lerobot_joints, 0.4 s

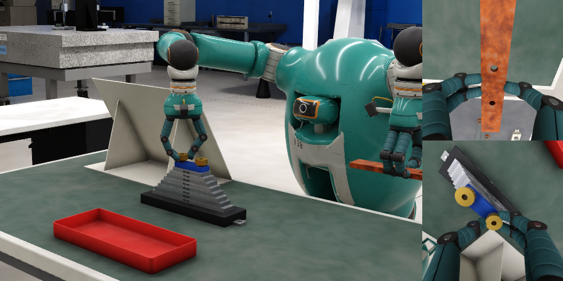R joints 112 42 -79 79 -79 90 -86, 537 -57 137, -1 0 -100, 84 -54 0, 17, tips 0 -17 145, 12 17 146, -12 17 146. L joints 101 103 -78 95 -74 92 -154, 435 483 184, 1 0 -100, -98 -18 -1, 29, tips 0 24 129, 12 -22 131, -12 -22 131. Torso joints 447. Base. Camera 1454 1155 499, -62 -75 -21, -77 64 1
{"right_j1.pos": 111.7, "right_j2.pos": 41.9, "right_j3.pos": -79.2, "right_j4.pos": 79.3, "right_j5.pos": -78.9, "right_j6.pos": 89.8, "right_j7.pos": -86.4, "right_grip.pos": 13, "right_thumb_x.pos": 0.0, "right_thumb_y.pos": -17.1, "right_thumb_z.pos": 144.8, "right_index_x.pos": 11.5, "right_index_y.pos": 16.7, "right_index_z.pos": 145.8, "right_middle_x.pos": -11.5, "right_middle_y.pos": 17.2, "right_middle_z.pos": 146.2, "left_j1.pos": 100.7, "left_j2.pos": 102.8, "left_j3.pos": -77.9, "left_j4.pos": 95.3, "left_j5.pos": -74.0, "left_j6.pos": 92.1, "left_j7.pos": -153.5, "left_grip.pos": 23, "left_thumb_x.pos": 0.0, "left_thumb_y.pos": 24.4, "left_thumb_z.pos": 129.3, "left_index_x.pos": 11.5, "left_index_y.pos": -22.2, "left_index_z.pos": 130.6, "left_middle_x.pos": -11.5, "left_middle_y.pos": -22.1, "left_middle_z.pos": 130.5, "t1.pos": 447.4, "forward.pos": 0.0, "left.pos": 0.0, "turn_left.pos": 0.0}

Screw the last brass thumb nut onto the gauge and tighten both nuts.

{"right_j1.pos": 113.9, "right_j2.pos": 42.1, "right_j3.pos": -83.1, "right_j4.pos": 78.8, "right_j5.pos": -76.2, "right_j6.pos": 87.4, "right_j7.pos": -31.5, "right_grip.pos": 2, "right_thumb_x.pos": 0.0, "right_thumb_y.pos": -10.2, "right_thumb_z.pos": 141.9, "right_index_x.pos": 11.5, "right_index_y.pos": 10.9, "right_index_z.pos": 143.9, "right_middle_x.pos": -11.5, "right_middle_y.pos": 11.3, "right_middle_z.pos": 144.3, "left_j1.pos": 100.7, "left_j2.pos": 102.7, "left_j3.pos": -77.9, "left_j4.pos": 95.3, "left_j5.pos": -74.0, "left_j6.pos": 92.2, "left_j7.pos": -153.4, "left_grip.pos": 12, "left_thumb_x.pos": 0.0, "left_thumb_y.pos": 1.7, "left_thumb_z.pos": 113.5, "left_index_x.pos": 11.5, "left_index_y.pos": -2.6, "left_index_z.pos": 120.7, "left_middle_x.pos": -11.5, "left_middle_y.pos": -2.4, "left_middle_z.pos": 120.6, "t1.pos": 448.1, "forward.pos": -0.1, "left.pos": -0.1, "turn_left.pos": 0.0}
